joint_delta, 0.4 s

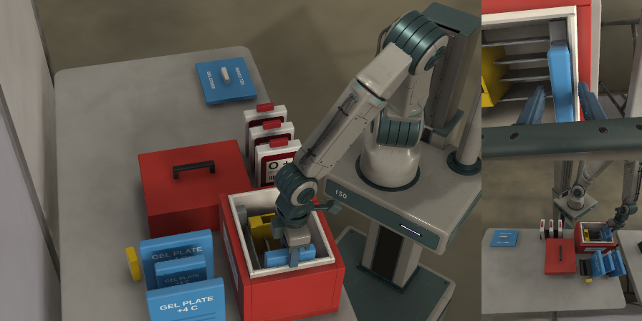R joints -29 22 -39 124 21 40 16, 461 -32 212, 1 0 -100, 64 77 0, 44. Torso joints 526. Base. Camera 1238 435 1391, -56 -44 -70, -61 79 -1

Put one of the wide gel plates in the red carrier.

R481470480488467534527500
